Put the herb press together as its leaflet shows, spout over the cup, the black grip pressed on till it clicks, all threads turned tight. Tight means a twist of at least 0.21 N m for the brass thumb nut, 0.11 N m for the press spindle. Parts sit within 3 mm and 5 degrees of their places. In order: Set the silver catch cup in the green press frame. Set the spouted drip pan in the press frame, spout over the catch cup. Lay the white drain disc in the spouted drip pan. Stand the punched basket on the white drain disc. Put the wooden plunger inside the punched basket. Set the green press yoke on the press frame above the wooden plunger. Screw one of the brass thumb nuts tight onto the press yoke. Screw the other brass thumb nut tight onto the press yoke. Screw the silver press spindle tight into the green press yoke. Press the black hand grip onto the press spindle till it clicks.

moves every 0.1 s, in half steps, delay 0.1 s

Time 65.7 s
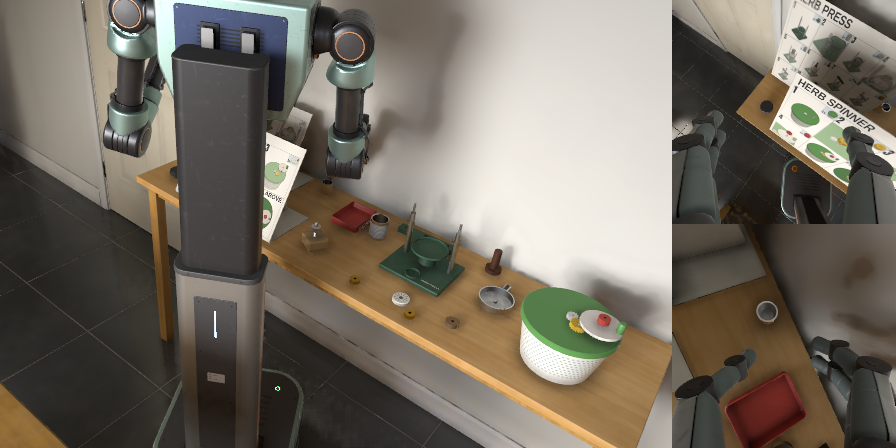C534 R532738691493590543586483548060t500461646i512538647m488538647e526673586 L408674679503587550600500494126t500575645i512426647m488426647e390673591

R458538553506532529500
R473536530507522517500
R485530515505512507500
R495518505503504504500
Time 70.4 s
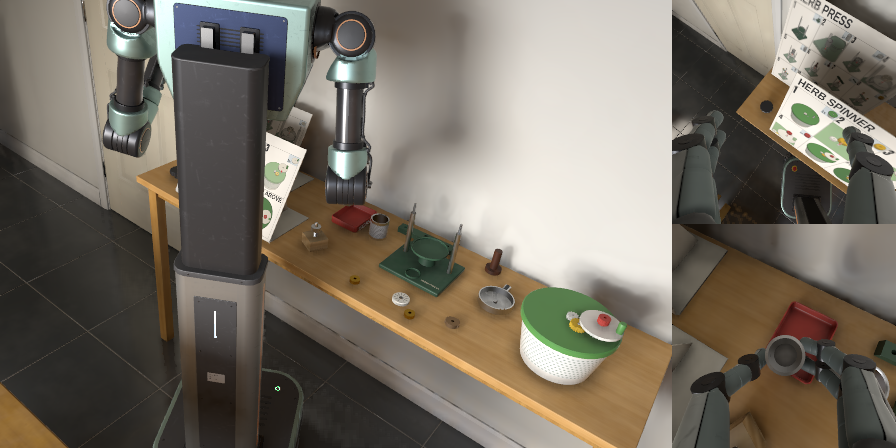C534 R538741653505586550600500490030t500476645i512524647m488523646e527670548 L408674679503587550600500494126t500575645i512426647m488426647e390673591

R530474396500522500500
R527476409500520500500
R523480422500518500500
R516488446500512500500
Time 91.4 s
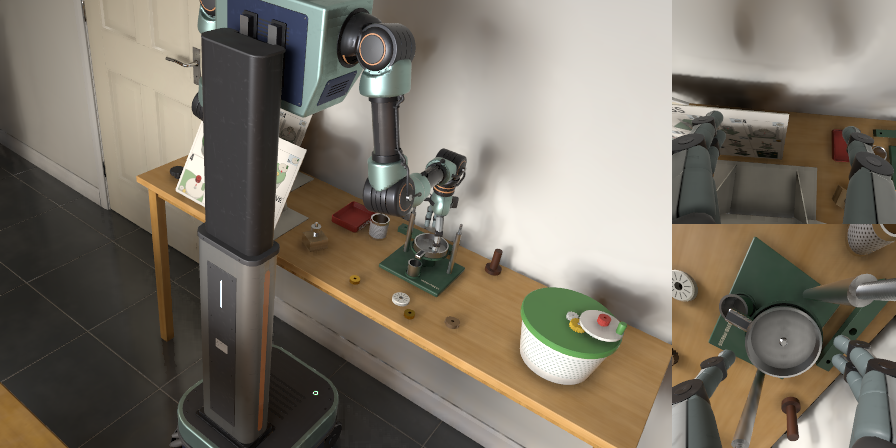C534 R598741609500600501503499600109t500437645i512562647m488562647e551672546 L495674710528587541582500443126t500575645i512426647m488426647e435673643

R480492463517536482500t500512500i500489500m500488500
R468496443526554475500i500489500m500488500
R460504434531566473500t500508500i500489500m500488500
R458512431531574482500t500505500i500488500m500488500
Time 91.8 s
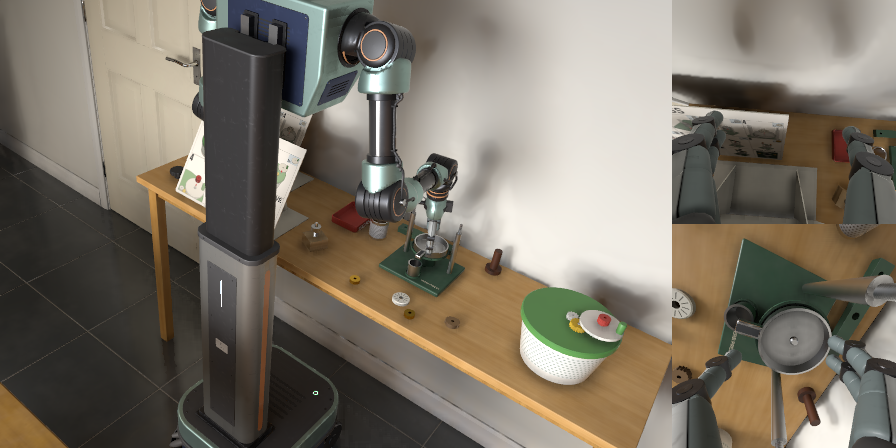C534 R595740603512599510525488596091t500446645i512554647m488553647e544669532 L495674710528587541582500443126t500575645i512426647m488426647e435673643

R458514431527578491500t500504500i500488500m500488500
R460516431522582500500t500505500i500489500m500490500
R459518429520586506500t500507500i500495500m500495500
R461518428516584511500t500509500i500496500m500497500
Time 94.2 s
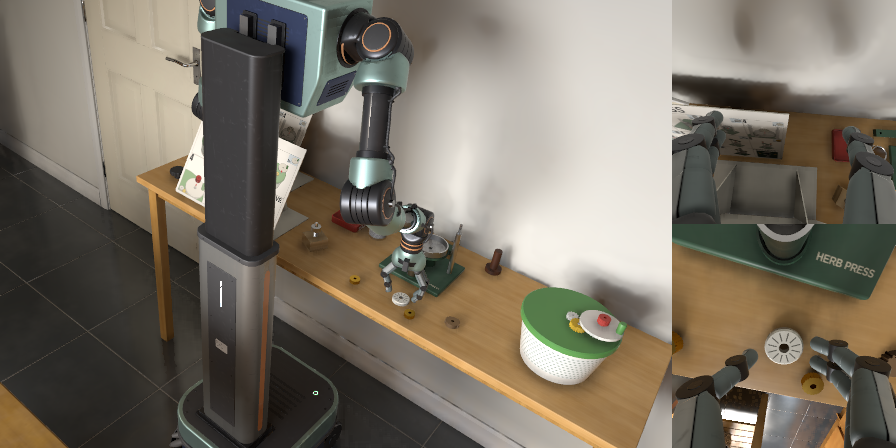C534 R575761567501600499595499468057t500462645i512537646m488537646e536659513 L495673710528587541582500443126t500575645i512426647m488426647e435673643

R498510500
R500510500
R500508498
R500510498
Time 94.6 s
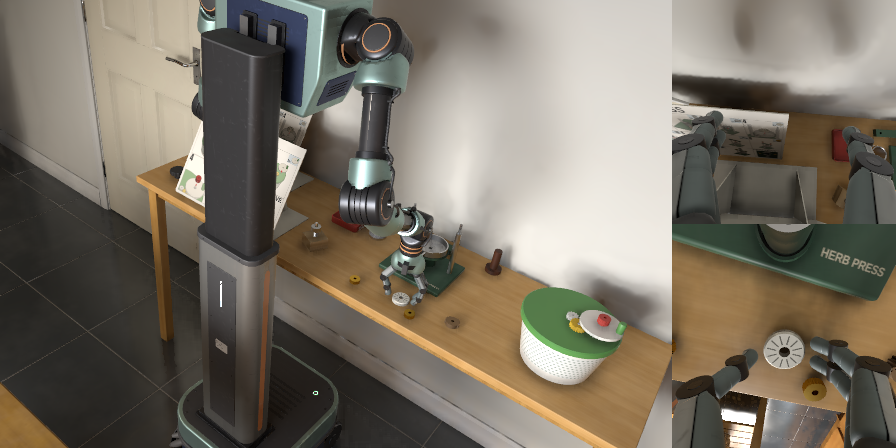C534 R575763567501600500595499469057t500462645i512537646m488537646e535660515 L495673710528587541582500443126t500575645i512426647m488426647e435673643

R498510498
R498508500
R500498500t500499500
hold
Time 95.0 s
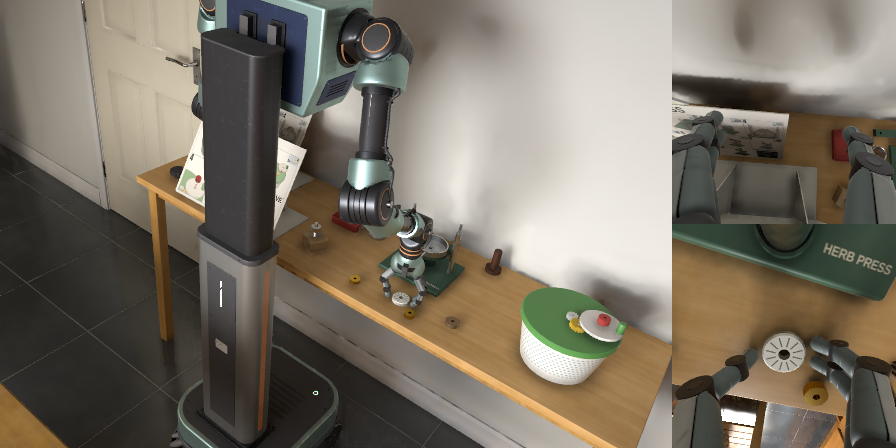C534 R575765567501600500595499469057t500463645i512537646m488537646e535660516 L495673710528587541582500443126t500575645i512426647m488426647e435673643

R500500500
hold
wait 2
Rt500505500i500495500m500495500
hold
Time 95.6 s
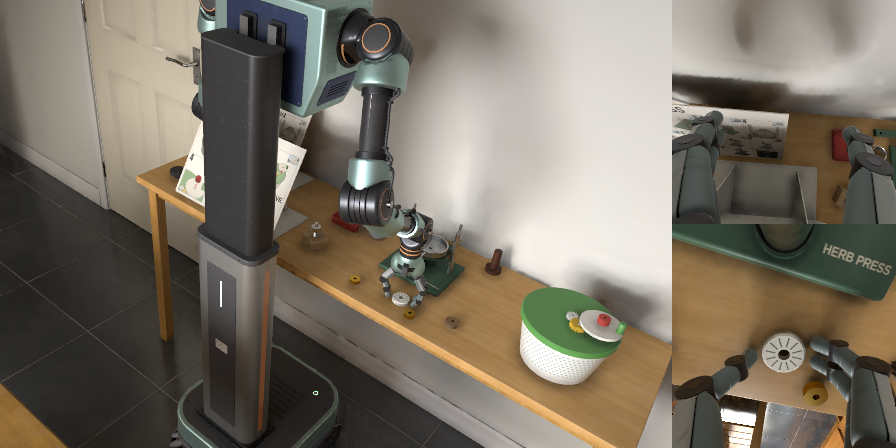C534 R575765567501600500595499469058t500462645i512537646m488537646e535660516 L495673710528587541582500443126t500575645i512426647m488426647e435673643

hold
Rt500505500i500495500m500495500
Rt500505500i500495500m500495500
Ri500495500
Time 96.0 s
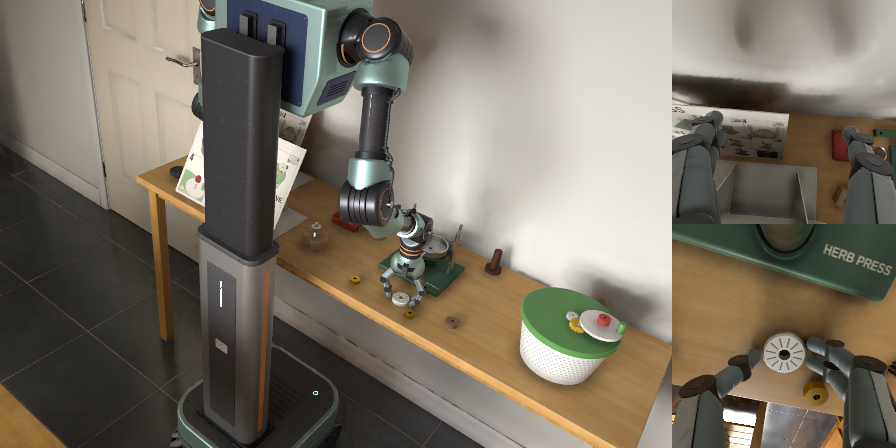C534 R575765567501600500595499469049t500466645i512533646m488532646e535660516 L495673710528587541582500443126t500575645i512426647m488426647e435673643

Rt500505500i500495500m500495500
Rt500499500i500499500m500501500
Rt500502500i500499500m500499500
R500502498
Rt500503500m500498500
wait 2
R500496498
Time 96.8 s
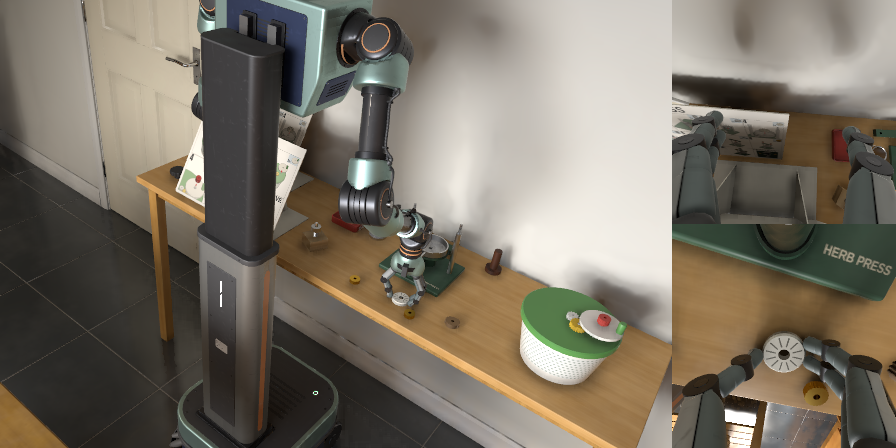C534 R575765567501600500595499469044t500468646i512529647m488529647e535660515 L495673710528587541582500443126t500575645i512426647m488426647e435673643

R500492498
R500486500
R498476500500500498500
R499454506502498489500
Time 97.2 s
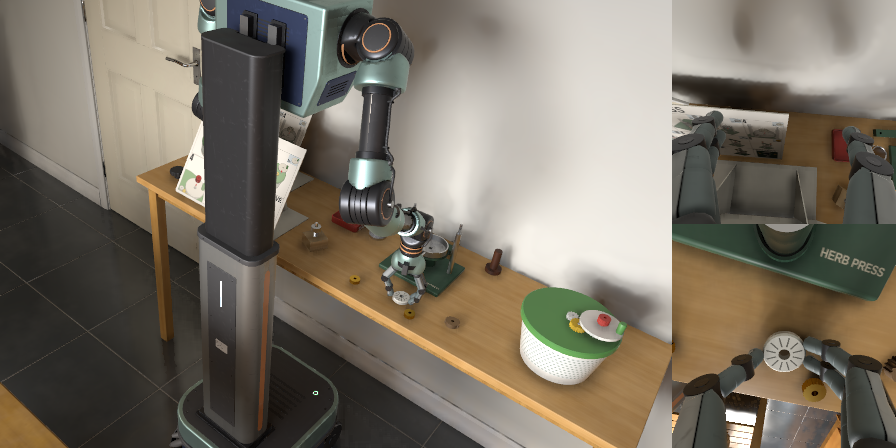C534 R575763567501600500595499469043t500469646i512529647m488529647e536660515 L495673710528587541582500443126t500575645i512426647m488426647e435673643

R502434518506494478500
R503418536511490465500
R506412552516486456500
R519416566516484468500
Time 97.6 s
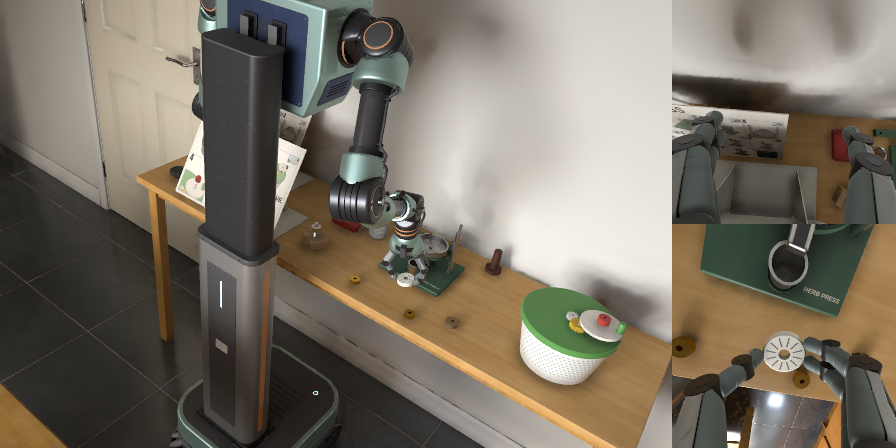C534 R576748573519598506595483473043t500469646i512529647m488529647e530655509 L495673710528587541582500443126t500575645i512426647m488426647e435673643

R534428579511484485500
R551452590507484496500
R561474592503484504500
R567492593495484513500
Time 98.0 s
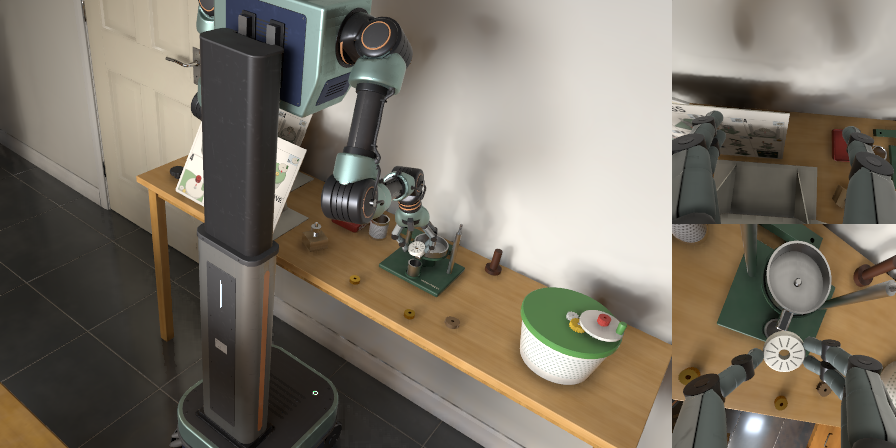C534 R584736590528595516595474483043t500469646i512529647m488529647e527658513 L495673710528587541582500443126t500575645i512426647m488426647e435673643

R567504589484484524500
R553520571477486529500
R540530555476488531500
R520538531480492524500
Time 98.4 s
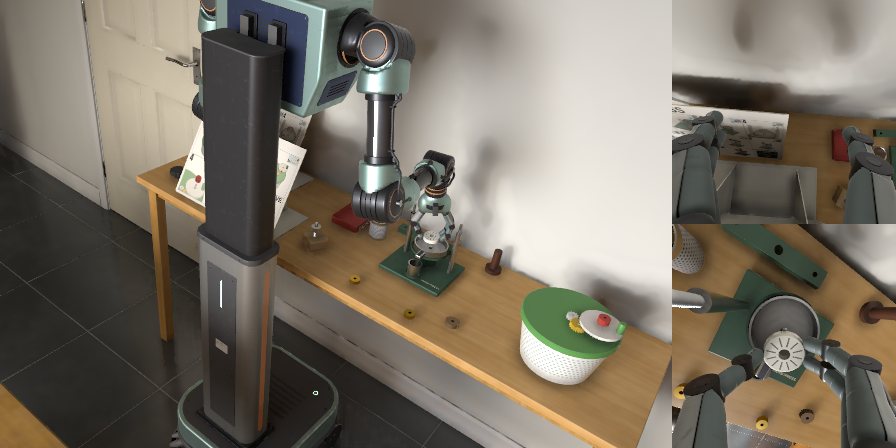C534 R597738606510599507599490496043t500469646i512529647m488529647e544670535 L495674710528587541582500443126t500575645i512426647m488426647e435673643

R506536511489496515500
R497522496
hold
hold
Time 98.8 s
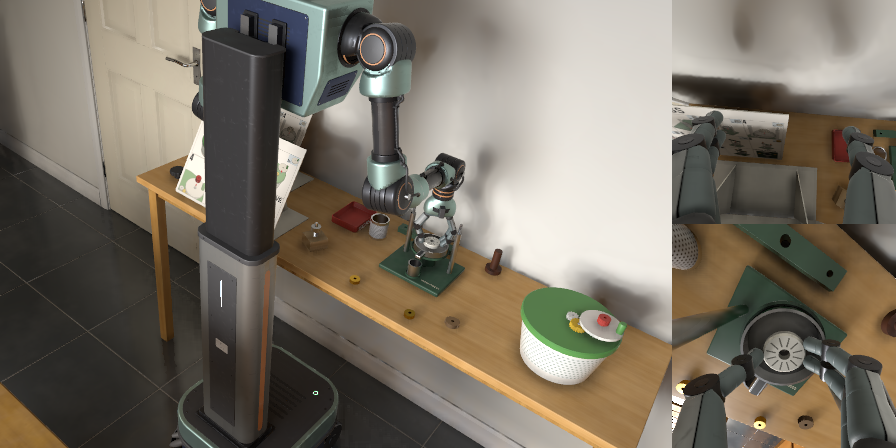C534 R598744609500600499600500499043t500469646i512529647m488529647e550672547 L495674710528587541582500443126t500575645i512426647m488426647e435673643

hold
hold
hold
R500500500
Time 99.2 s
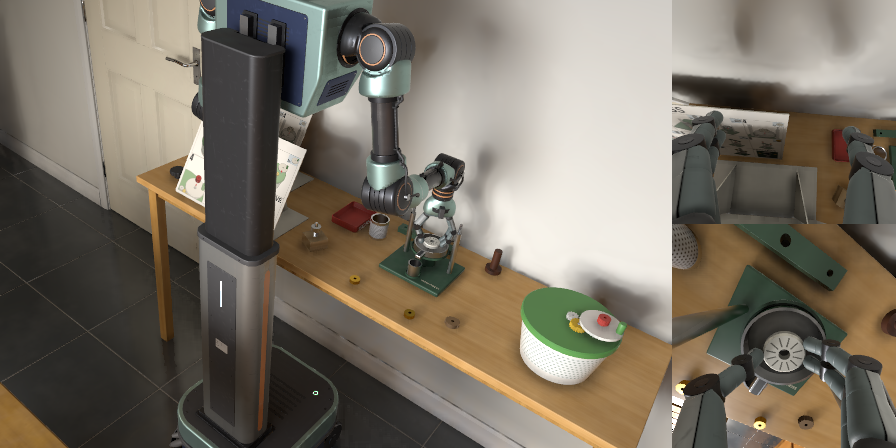C534 R598745609501600499600499499043t500469646i512529647m488529647e550672547 L495674710528587541582500443126t500575645i512426647m488426647e435673643

hold
R498498500
hold
hold
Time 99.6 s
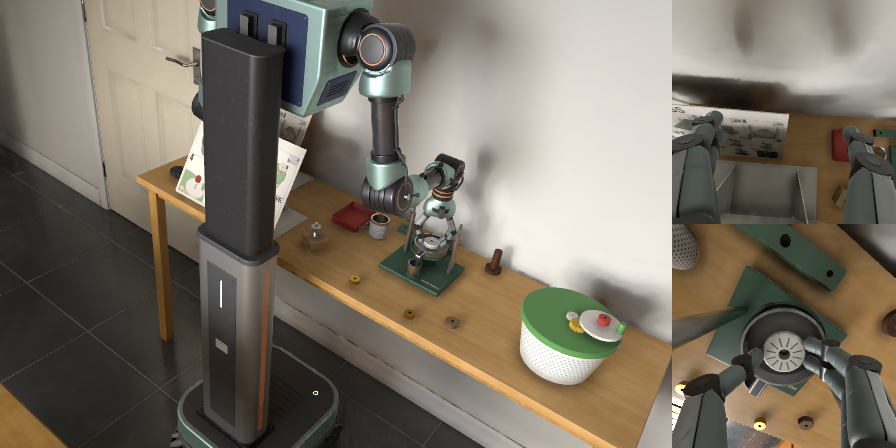C534 R598745609501600500600499499043t500469646i512529647m488529647e550672547 L495673710528587541582500443126t500575645i512426647m488426647e435673643

hold
R500500498500498500500
R499504496500498502500
R497508496
R498510498
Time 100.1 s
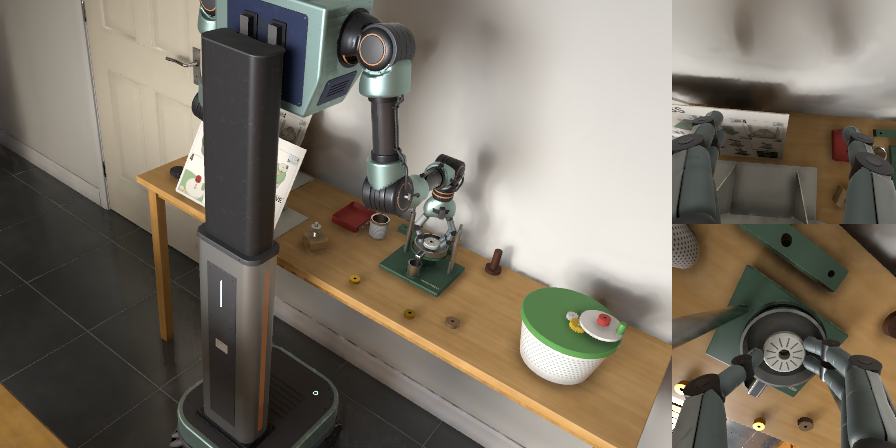C534 R598745609500600499600500499043t500469646i512529647m488529647e550672548 L495674710528587541582500443126t500575645i512426647m488426647e435673643

R498508498
R500508498
R498508498
R498508498
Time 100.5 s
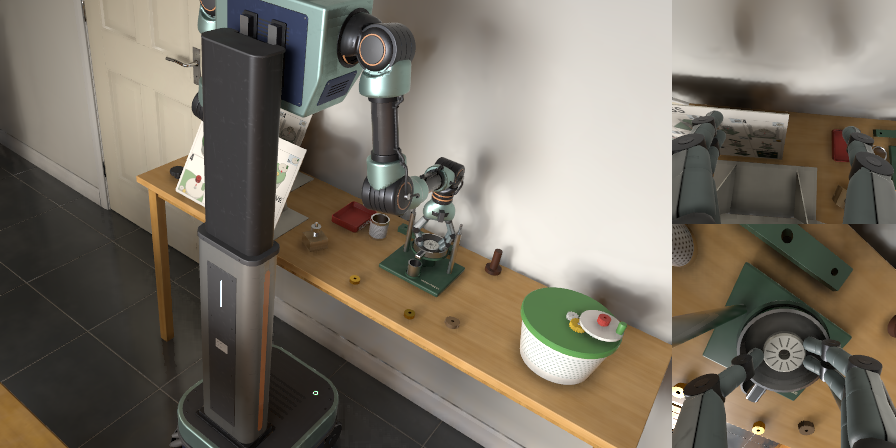C534 R598747609500600500600500499043t500469646i512529647m488529647e550673548 L495674710528587541582500443126t500575645i512426647m488426647e435673643

R500506498
R500498498
hold
hold
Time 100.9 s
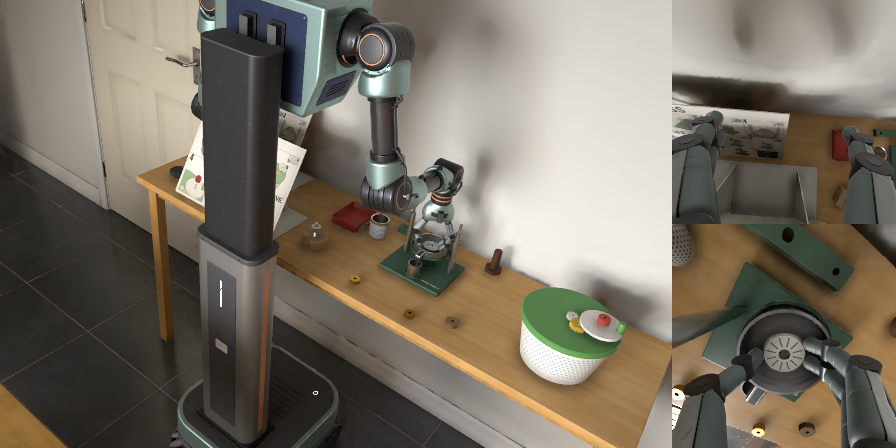C534 R598748609500600500600500499043t500469646i512529647m488529647e550673548 L495674710528587541582500443126t500575645i512426647m488426647e435673643

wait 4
Rt500501500m500499500
Rt500499500i500501500m500501500
Rt500498500i500502500m500502500
Rt500497500i500504500m500504500
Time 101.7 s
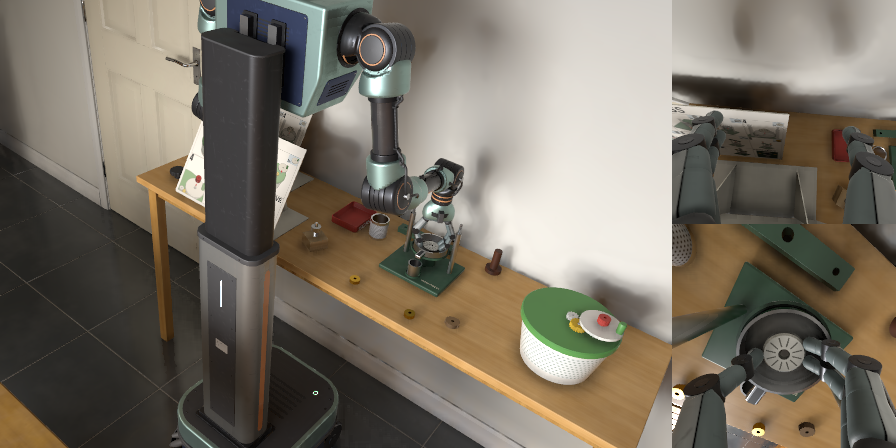C534 R598748609500600500600500499044t500468646i512529647m488529647e550673548 L495674710528587541582500443126t500575645i512426647m488426647e435673643

Rt500496500i500505500m500505500
Rt500497500
Ri500505500m500505500
Ri500505500m500505500
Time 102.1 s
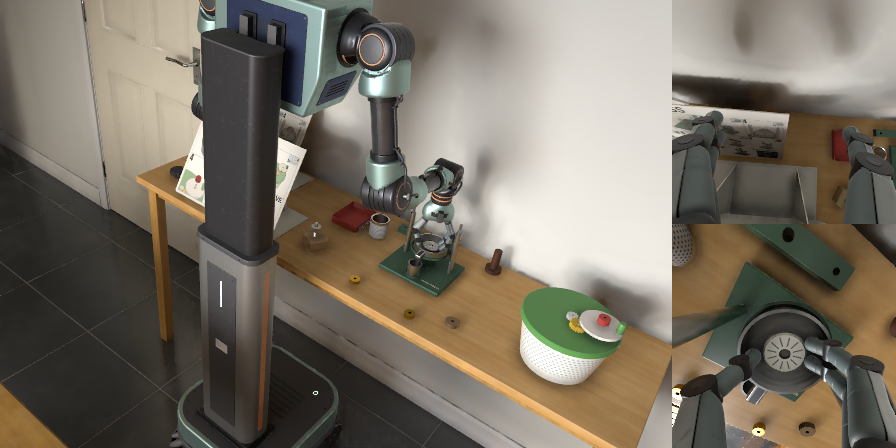C534 R598748609500600500600500499048t500466646i512531646m488531646e550673548 L495674710528587541582500443126t500575645i512426647m488426647e435673643

Rt500498500
Ri500506500m500506500
Rt500497500
R502498500i500506501m500506501
R502488500t500496500i500507501m500507501
R502472498
R502462498t500498500
R498460498t500501500i500499500m500499500
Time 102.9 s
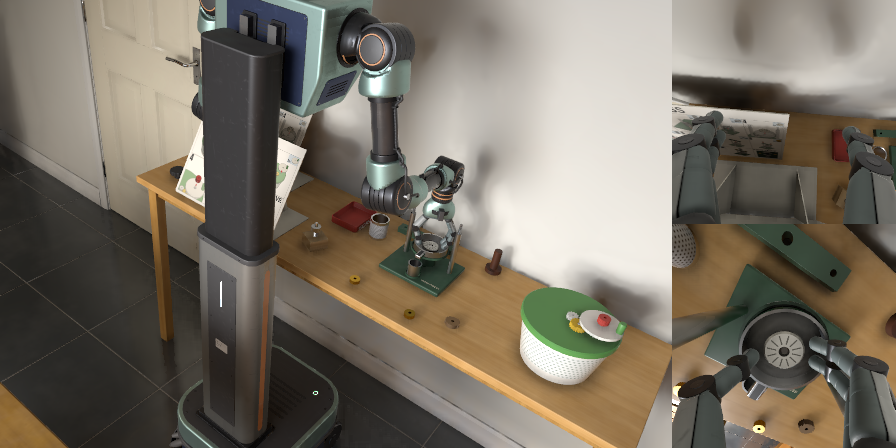C534 R598745609500600499600500499057t500463646i512537647m488537647e550672547 L495674710528587541582500443126t500575645i512426647m488426647e435673643

R498470498t500502500i500497500m500497500
Ri500496500
Rm500497500
hold
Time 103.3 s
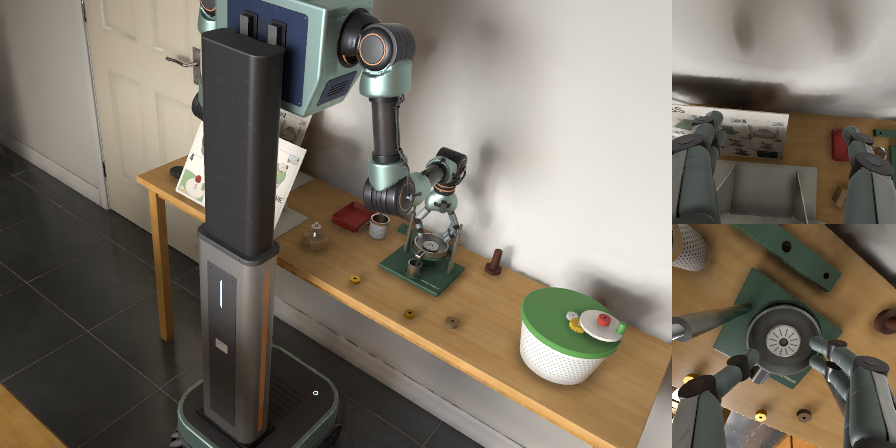C534 R598740609500600500600500499056t500464646i512536647m488536647e551672546 L495673710528587541582500443126t500575645i512426647m488426647e435673643

R498498498502498500500t500498500i500501500m500501500
R491476504511496496500t500490500i500510500m500510500
R478448515522492489500t500486500i500514500m500514500
R451446538533488489500i500512499m500512499
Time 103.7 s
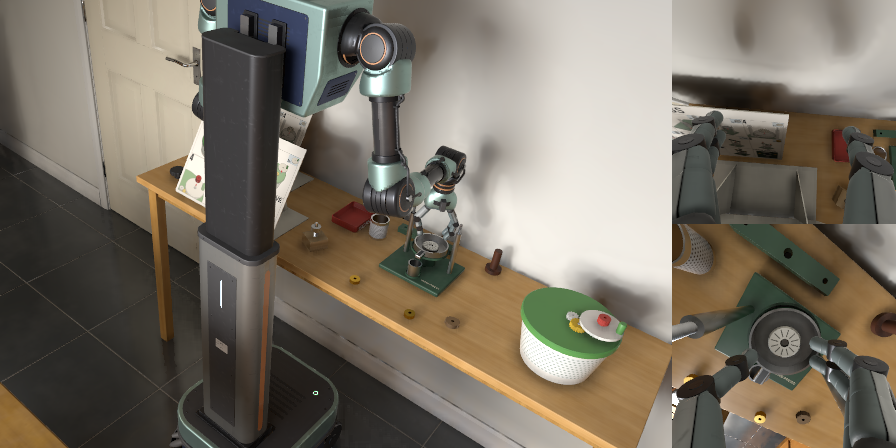C534 R597737610502600505600498501062t500460646i512539647m488539647e550672544 L495674710528587541582500443126t500575645i512426647m488426647e435673643

R423462564537482493500i500507499m500507499
R408480582535480501500
R406488590530478508500
R408496590525480511500
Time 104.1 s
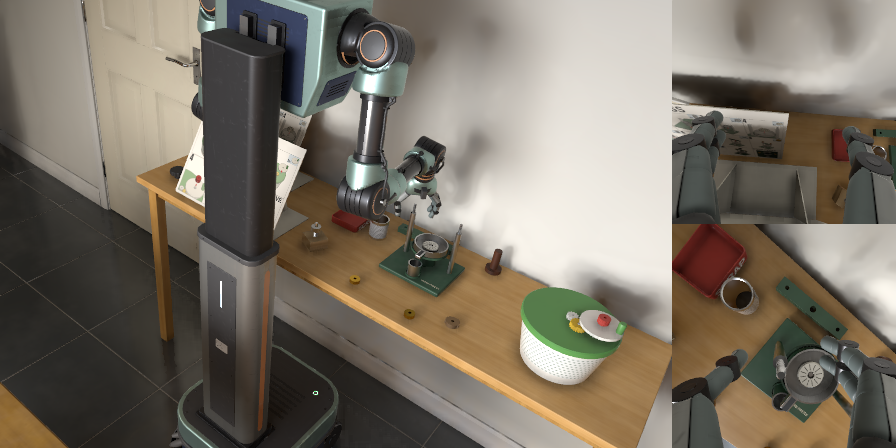C534 R582730624502596529599494513080t500451646i512548647m488548647e536672542 L495673710528587541582500443126t500575645i512426647m488426647e435673643

R409506587521480512500
R426530568519482513500
R453558542518484511500
R477568517516488507500
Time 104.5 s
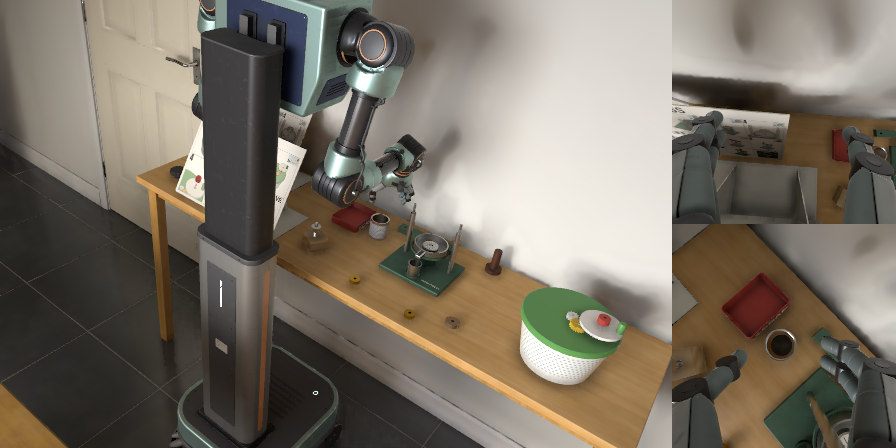C534 R564734641489590543597499526081t500450646i512548646m488548647e522672554 L495674710528587541582500443126t500575645i512426647m488426647e435673643

R494558501511494504500
R501538496
hold
hold
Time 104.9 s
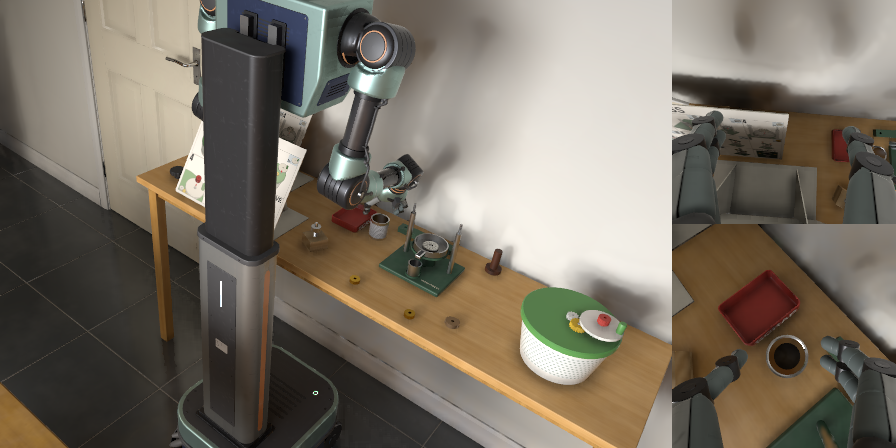C534 R563745643485587548595500530081t500450646i512548646m488548647e525673554 L495673710528587541582500443126t500575645i512426647m488426647e435673643

hold
hold
hold
hold
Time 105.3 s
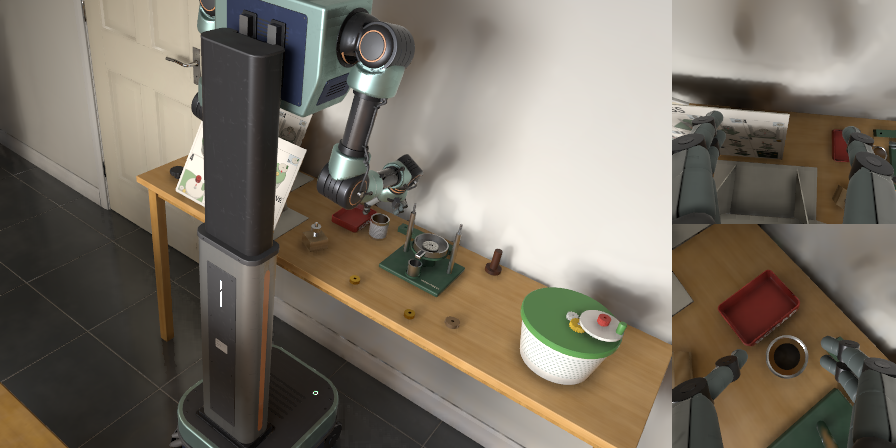C534 R562744643485587548595500530081t500450646i512548646m488548647e525673554 L495674710528587541582500443126t500575645i512426647m488426647e435673643

R499500496
hold
hold
R502522500502498500500t500503500i500498500m500498500
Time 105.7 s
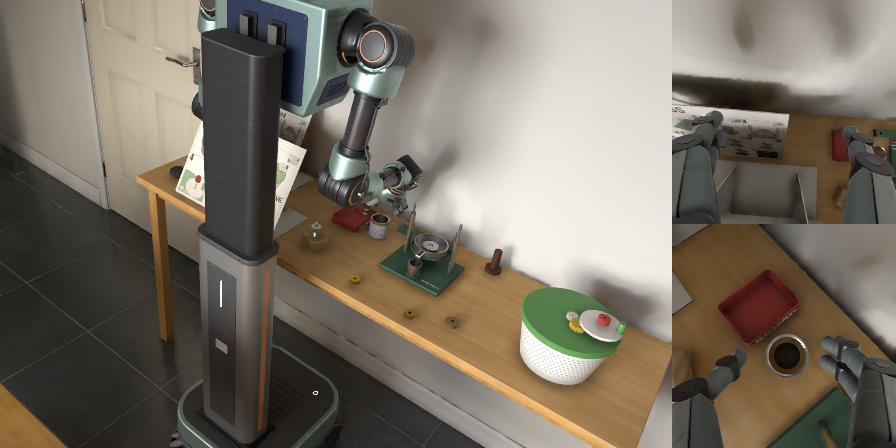C534 R562745643485587548595500530081t500450646i512548646m488548647e525673554 L495674710528587541582500443126t500575645i512426647m488426647e435673643

R504544499t500506500i500495500m500495500
R504550499
R502540498i500495500m500495500
R500522498i500495500m500495500
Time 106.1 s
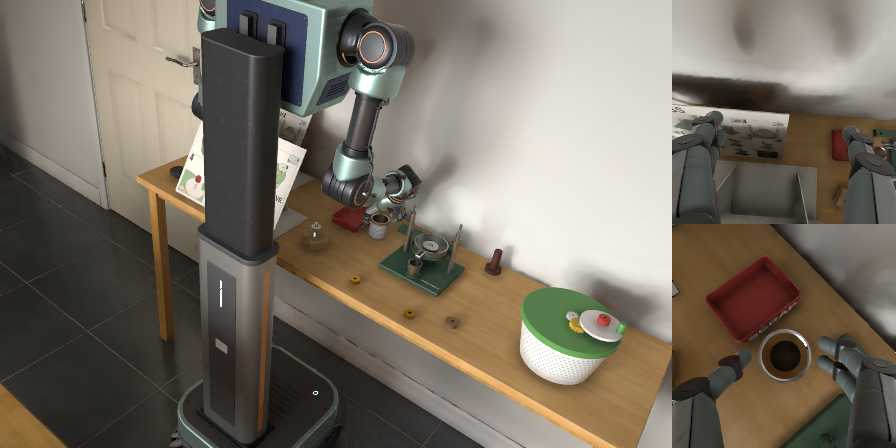C534 R563753643485586548595500531072t500455646i512544646m488545647e528674555 L495674710528587541582500443126t500575645i512426647m488426647e435673643

Ri500495500m500495500
Rt500504500i500495500m500495500
Ri500495500m500495500
Rt500505500i500495500m500495500
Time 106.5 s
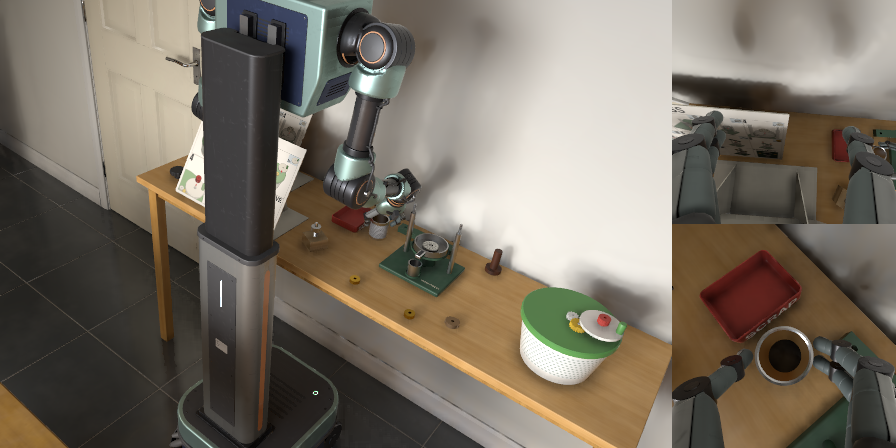C534 R563755643485586548595499531065t500458646i512539646m488539647e528674556 L495673710528587541582500443126t500575645i512426647m488426647e435673643

Rt500505500i500495500m500495500
Rt500505500i500495500m500495500
Rt500505500i500495500m500495500
Rt500505500i500501500m500495500
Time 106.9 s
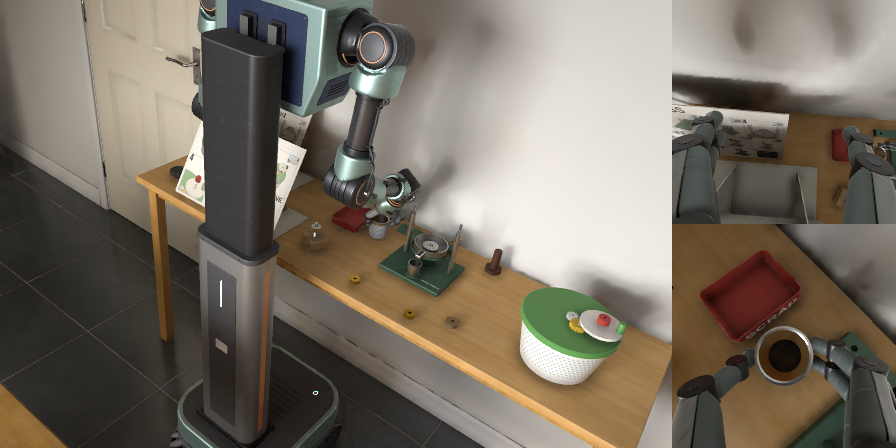C534 R563755643485586548595499531054t500463646i512534647m488534647e528674556 L495674710528587541582500443126t500575645i512426647m488426647e435673643

Rt500503500i500498500m500498500
Rt500509498i500493499m500494499
Rt500515497i500487498m500489498
Rt500517496i500486497m500487497
Rt500518496i500485497m500486497
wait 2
R497466486500506500500
R496436468500514500500
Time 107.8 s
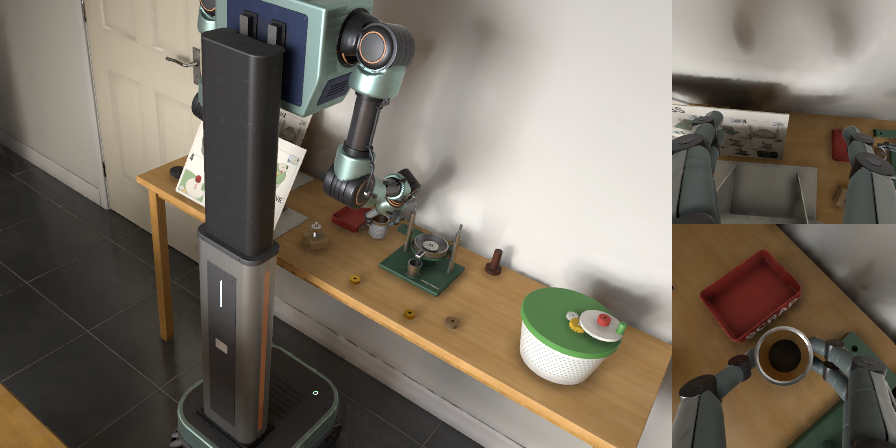C534 R563755643485586548595499531050t500465646i512533647m488532646e528674556 L495674710528587541582500443126t500575645i512426647m488426647e435673643

R491426434500528500500
R489432402500542500500
R498440390500548500500
R519444392502550500500
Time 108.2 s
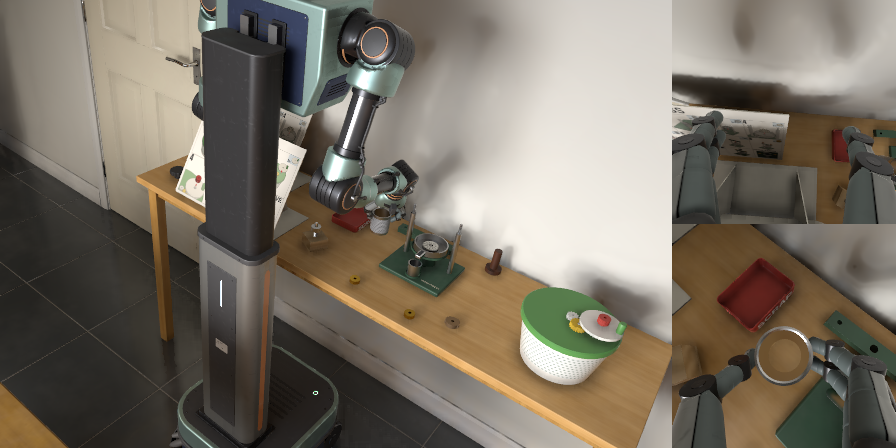C534 R562743633492587549599500516050t500465646i512533647m488532646e518669540 L495674710528587541582500443126t500575645i512426647m488426647e435673643

R549450400502550500500
R575460416500550500500
R597472444500550502500
R606484471500550502500
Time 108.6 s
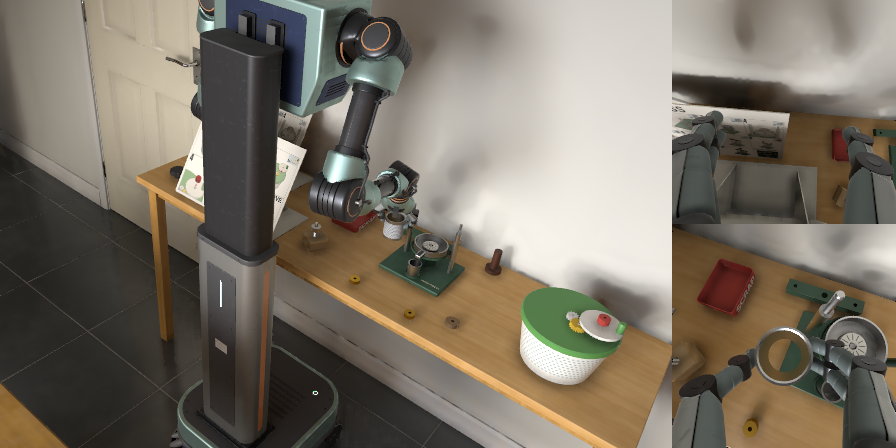C534 R571731609513586549597499476050t500465646i512533647m488532646e523660517 L495673710528587541582500443126t500575645i512426647m488426647e435673643

R603494496500546500500
R586504511500538498500
R558516517500526498500
R535524509500516500500
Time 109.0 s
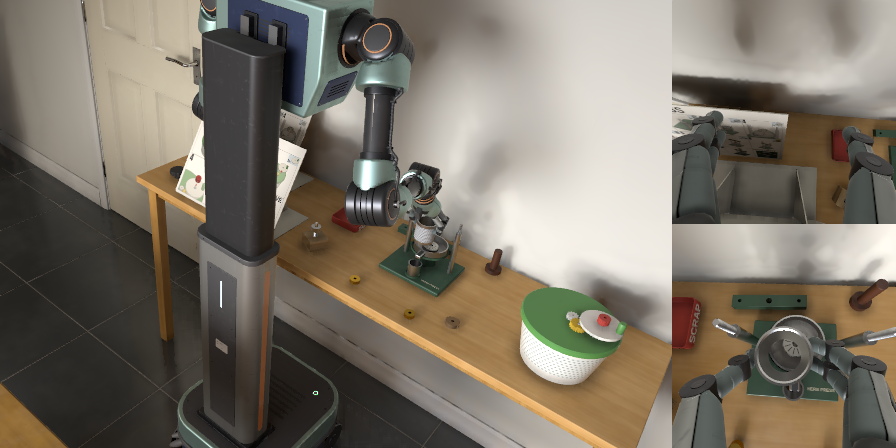C534 R593730607527586543584500447050t500465646i512533646m488532646e539660515 L495673710528587541582500443126t500575645i512426647m488426647e435673643

R513518504
R502504500
R498498498500500498500
hold
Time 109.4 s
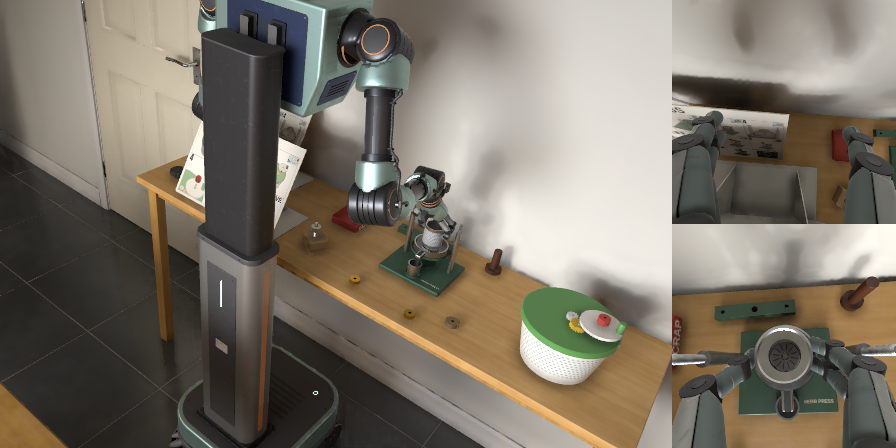C534 R598734609529586541580501441050t500465646i512533647m488532646e540663519 L495674710528587541582500443126t500575645i512426647m488426647e435673643

hold
R498496498
hold
R497498496
R495502497502500498500
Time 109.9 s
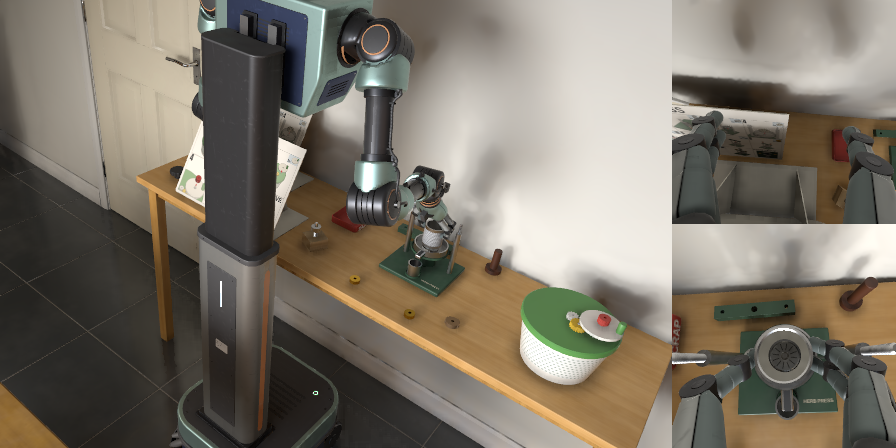C534 R598734608530586540580500441050t500465646i512533647m488532646e540663519 L495674710528587541582500443126t500575645i512426647m488426647e435673643

R495506497504500497500
R497508496504500497500
R498508498
R498508498
